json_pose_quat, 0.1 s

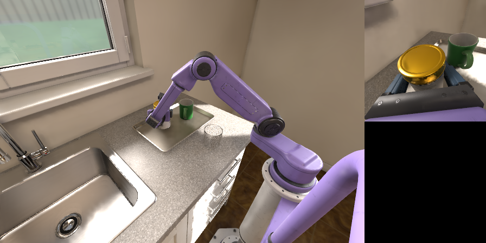R 583 58 1000, 61 -67 -41, -74 -67 -1, 79. Camera 40 477 1441, 56 -58 -60, -72 -69 0
{"arm": {"position": [0.583, 0.058, 1.000], "rotation": [0.218, 0.767, -0.343, 0.497], "gripper": 0.079}}

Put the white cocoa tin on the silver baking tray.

{"arm": {"position": [0.582, 0.058, 0.994], "rotation": [0.217, 0.767, -0.343, 0.497], "gripper": 0.070}}
